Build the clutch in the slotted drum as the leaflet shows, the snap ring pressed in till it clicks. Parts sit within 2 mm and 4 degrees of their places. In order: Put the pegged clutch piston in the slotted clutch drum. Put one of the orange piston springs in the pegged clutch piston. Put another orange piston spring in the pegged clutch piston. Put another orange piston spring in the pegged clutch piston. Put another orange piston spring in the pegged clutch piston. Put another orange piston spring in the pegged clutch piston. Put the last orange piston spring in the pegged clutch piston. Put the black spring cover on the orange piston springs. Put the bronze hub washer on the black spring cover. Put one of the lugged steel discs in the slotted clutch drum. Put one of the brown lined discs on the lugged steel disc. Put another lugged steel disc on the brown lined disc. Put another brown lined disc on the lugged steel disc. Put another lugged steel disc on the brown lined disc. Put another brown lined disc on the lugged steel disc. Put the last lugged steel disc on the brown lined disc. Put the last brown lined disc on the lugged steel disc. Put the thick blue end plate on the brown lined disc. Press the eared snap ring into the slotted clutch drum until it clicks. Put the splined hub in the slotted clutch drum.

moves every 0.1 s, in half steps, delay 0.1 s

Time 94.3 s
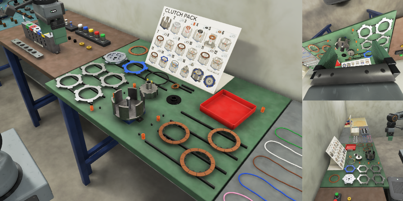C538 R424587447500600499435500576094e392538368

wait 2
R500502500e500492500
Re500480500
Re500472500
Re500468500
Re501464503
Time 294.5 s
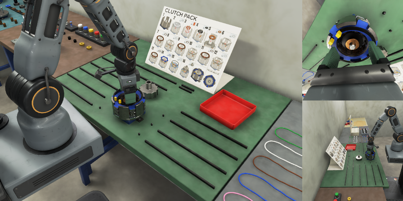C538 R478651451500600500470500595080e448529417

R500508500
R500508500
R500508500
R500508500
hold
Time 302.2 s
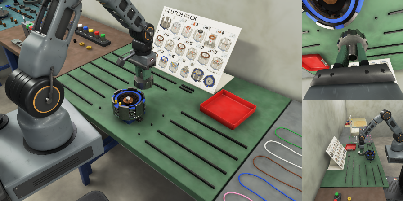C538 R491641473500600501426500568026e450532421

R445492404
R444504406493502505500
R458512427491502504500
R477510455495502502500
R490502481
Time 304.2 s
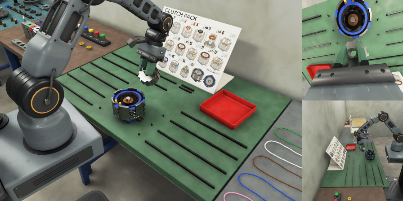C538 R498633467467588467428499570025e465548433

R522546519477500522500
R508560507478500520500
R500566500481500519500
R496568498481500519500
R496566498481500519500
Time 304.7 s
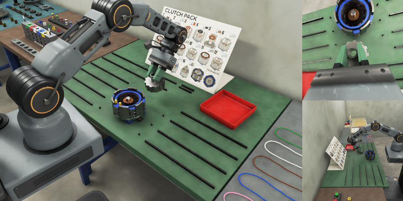C538 R502647470451572450429500570025e476572443

R498554499485500515500
R499540497490500510500
R499518497494500506500
hold
hold
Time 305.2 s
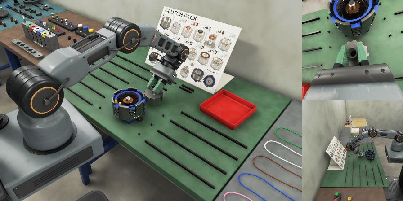C538 R502658470444560443429500570025e478585445

R500498500
hold
R500504500
R500508500
R500510500
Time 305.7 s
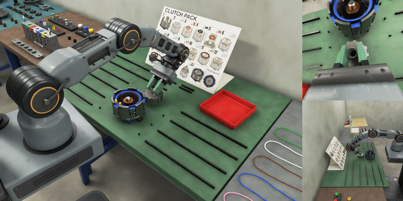C538 R502659470444561443429499570025e478586446

R500512500500500500514
hold
hold
hold
hold
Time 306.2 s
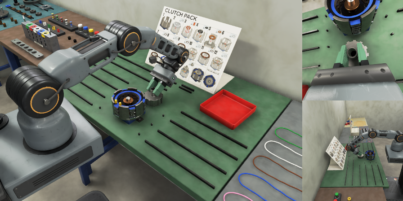C538 R502661470444560443429500570028e479587446

hold
hold
hold
R498494499502500496500
R498490499507502492500
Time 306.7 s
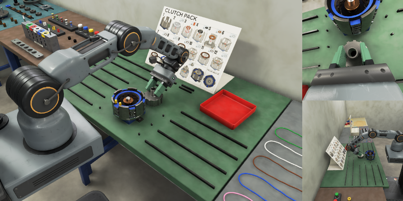C538 R501661470445561444429500570039e478586446

R499492502516504484500
R504500502522504476500
R504502502524504472500
R503502504524504472500
R503502504527506471500
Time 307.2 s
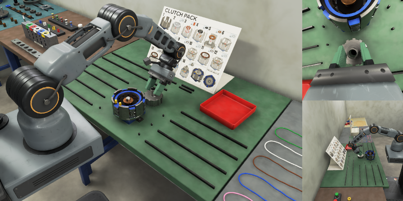C538 R502660470457580458431501573039e475570442

R503504504527506471500
R504504502524504472500
R504502505524504472500
R504502505527506471500
R503502504527506471500
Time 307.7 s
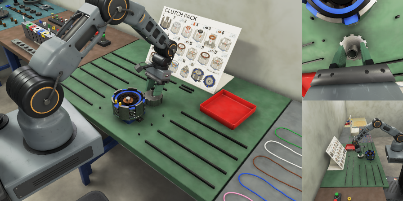C538 R503661471479596481435501576039e470555436

R504502505525504470500
R504502505524504472500
R504506502519504478500
R500508500511502488500
R499506502506500494500
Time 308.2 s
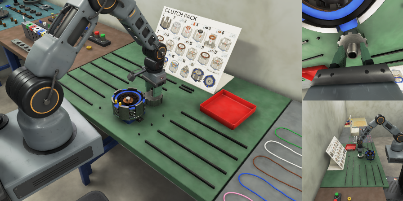C538 R503662472499600499438500578039e465548433

hold
hold
hold
R501504498
R499506497499500502477
hold
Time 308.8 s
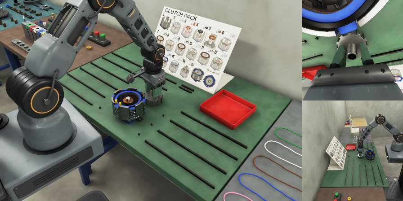C538 R503663472500600500438500578039e465548433

hold
hold
hold
hold
hold
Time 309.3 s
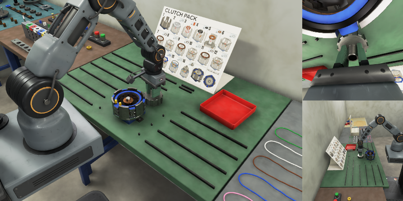C538 R503664472500600500438500578026e466548433

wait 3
R500482500
R500462500
R500432500
R500408500
R500396500
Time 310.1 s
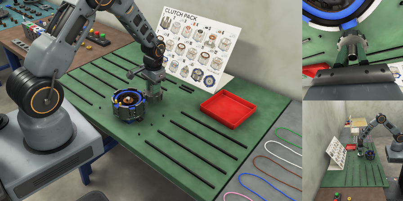C538 R503654472499600500438500578026e461541428

R494400494
R469430474500492500500
R441462450500484500500
R425488436500482500500
R422496435500482500500
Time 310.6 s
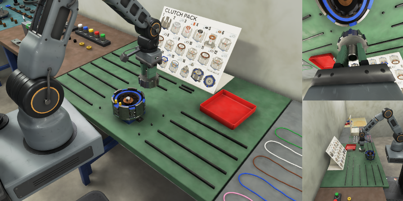C538 R495637465500600500432500574026e449530417

R427502437500482500500
R435504444500482500500
R457512463500488500500
R477518483
R493514496499498502500
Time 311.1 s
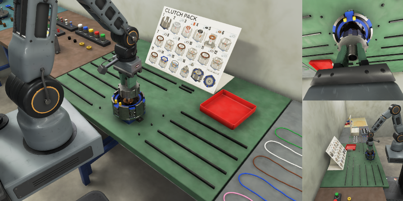C538 R479639451500600500423500564026e442525409

hold
hold
R503496499
R503498499
R501508498
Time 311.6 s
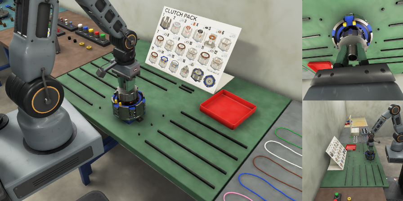C538 R479640451499600500423500563026e442526410

R501518498
R500522500
R500520500
R498514499
R500508500
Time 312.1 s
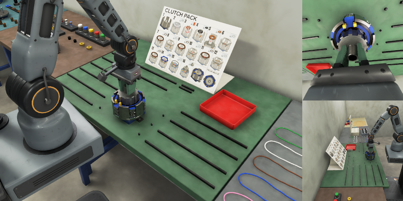C538 R479645451499600500423500563026e445527413

R500504500
hold
hold
hold
R500502500
R500510500
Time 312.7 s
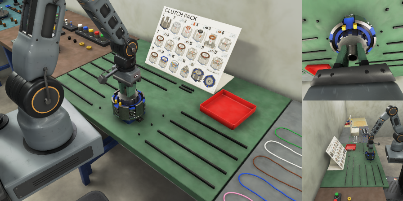C538 R479647451499600500423500563026e446528414

hold
hold
hold
R500498500
R500496500
R500494500501500503500
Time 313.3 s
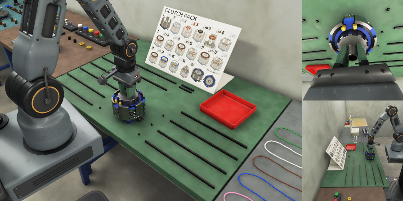C538 R479648451500600500423500563026e446528415

R498496499
R500500500
R500502500
R500502500
hold
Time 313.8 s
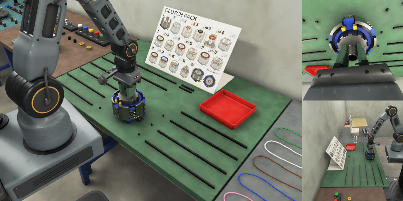C538 R479648451499600500423500563026e447528415

hold
R500498500
R499494502
hold
R499496502502500501500
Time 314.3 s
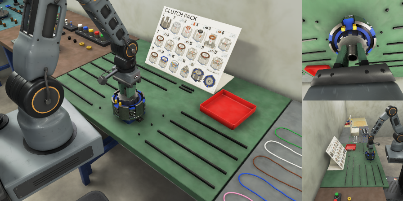C538 R478648451499600500423499563026e446528415

R500500500
R500502500
R500502500
hold
hold
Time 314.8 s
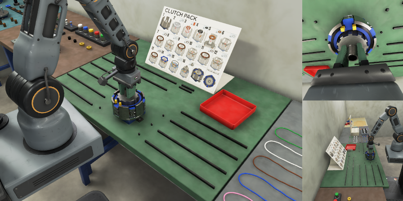C538 R478649451498600501423498563026e447529415

hold
R500504500
R500510500
R498510499
hold
hold
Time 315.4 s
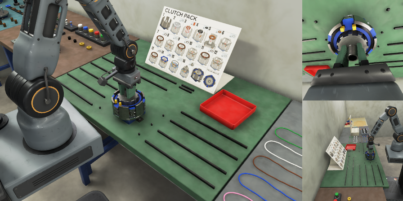C538 R478649451500600500423500563026e447529416

R498502499
R498496499503500504500
R498494499
R498496499
R499500502
R499504502
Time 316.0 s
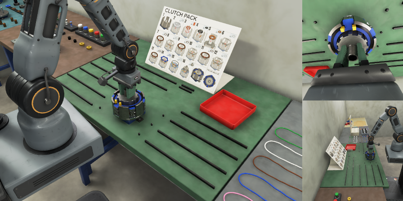C538 R478649451498600501423498563026e447529415

hold
hold
R499498502
R499496502504498502500
hold
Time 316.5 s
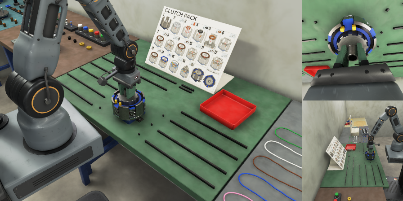C538 R478649451498600500423499563026e447529415

hold
R499500502501500503500
R499502502
hold
hold
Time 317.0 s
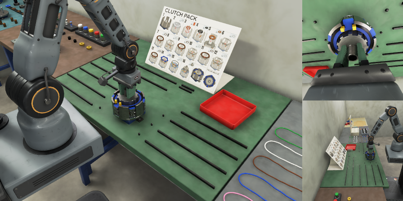C538 R478649451498600501422498563026e447529415

R499498502502500501500
R500494500
R500490500500500500500
R500486500
R501484498
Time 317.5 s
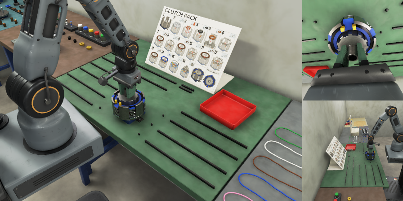C538 R478648451498600501422498563026e446528415

R503484499499500497500
R501486498
R501486498
R501482498
R501476498
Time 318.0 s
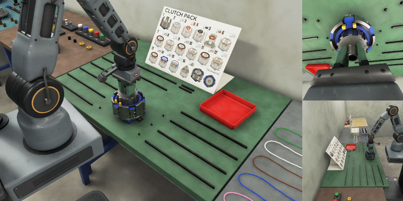C538 R479645451499600500422499563026e444527412

R500472500
R500474500
R502482501
R500492500
hold
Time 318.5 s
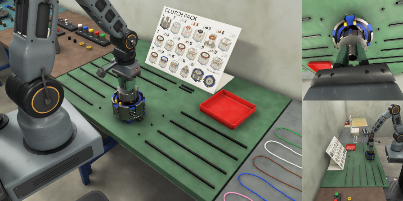C538 R479640451499600500422499563026e442525410

hold
R500510500
R500522500
R500526500
R500520500
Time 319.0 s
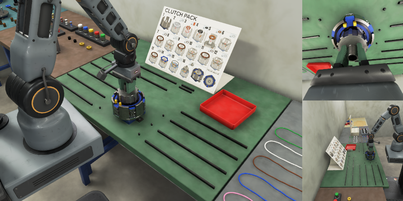C538 R479644451499600500422499563026e444527412

R498514499
R500510500
R500504500
hold
hold
R500500500
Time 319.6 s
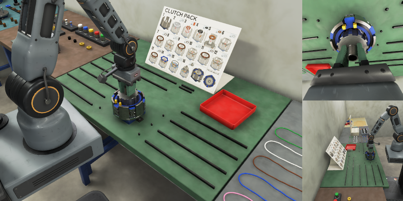C538 R479646451500600500422500563026e445527414

R498496499
hold
hold
R500500500
R500502500
hold
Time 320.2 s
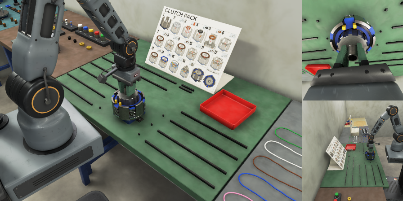C538 R479646451499600500423500563026e445528414

R500502500501498503500
hold
hold
R500498500
R500496500
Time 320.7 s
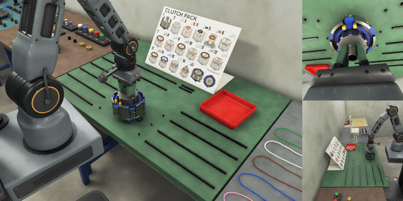C538 R479646451499600499422499563026e446528414

R499496502
hold
R499498502
R500502500
hold
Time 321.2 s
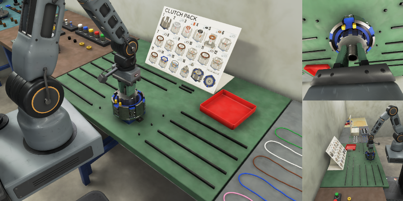C538 R478646451498600500422499562026e446528414

hold
hold
R498504499
R500512500
hold
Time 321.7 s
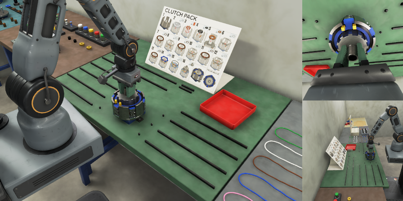C538 R478648451498600500422499562026e447528415

hold
R498500499
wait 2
R500498500
R500496500
hold
R500496500501500498500
R500498500
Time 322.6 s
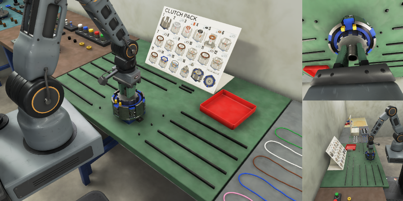C538 R478648451499600500422499562026e447528415

R500500500
hold
hold
R503498499
R503496499
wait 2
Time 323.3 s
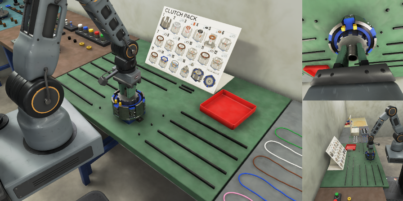C538 R479648451499600500422499563026e447528415

R500498500
R500500500
R500500500
hold
hold
R500504500
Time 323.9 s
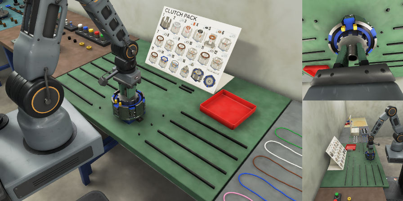C538 R479649451499600500422499562026e447529415

R500510500
R500508500
hold
hold
R500504500
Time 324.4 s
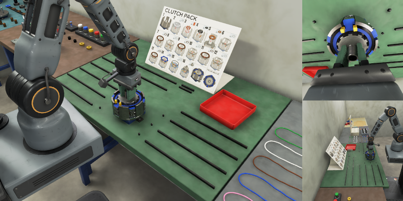C538 R479651451499600500422499562026e448529416

R500510500
R500508500
hold
R500496500501500498500
hold
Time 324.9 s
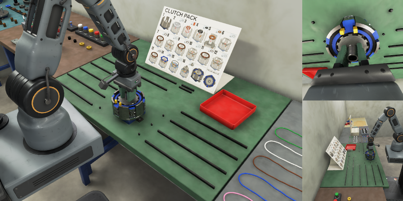C538 R479653451499600501422499563026e449530418

hold
R500502500
R500504500
R500504500
hold
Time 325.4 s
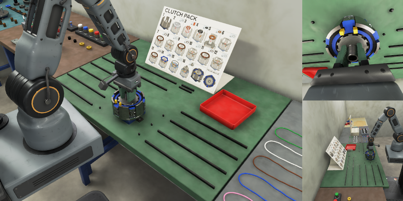C538 R479653451500600501422499562026e449530418

hold
R500504500499500502510
R500502500499500502508
hold
hold
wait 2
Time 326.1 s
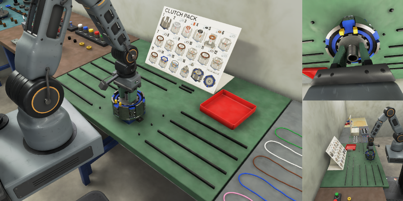C538 R479653451499600500422499562034e450531418

hold
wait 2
R500486500500500500536
R500470500
R501446498
R502428496500500500540
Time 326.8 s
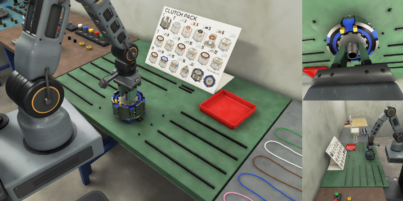C538 R479649451499600500422499562042e446528414

R506412494500500500540
R513404489500500500539
R521404482
R527408476
R527414476
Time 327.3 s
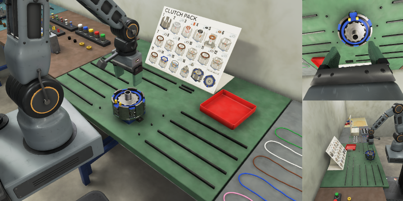C538 R482625448499600501422499563087e434522399

R526424478
R520442484
R513462489
R506482494
hold
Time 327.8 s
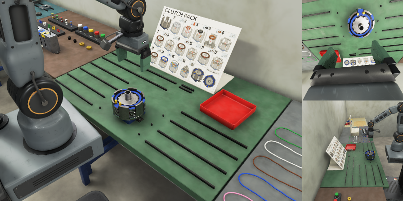C538 R487610444499600501422499563094e429521394

hold
hold
hold
hold
hold
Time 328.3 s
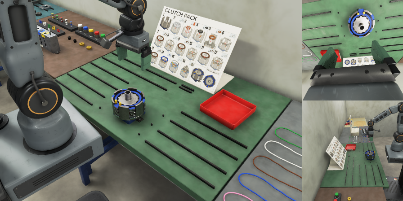C538 R487609444499600501422499562094e429521394

hold
hold
hold
hold
hold
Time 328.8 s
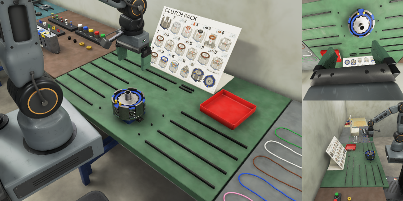C538 R487609444499600501422499562094e429521394

done
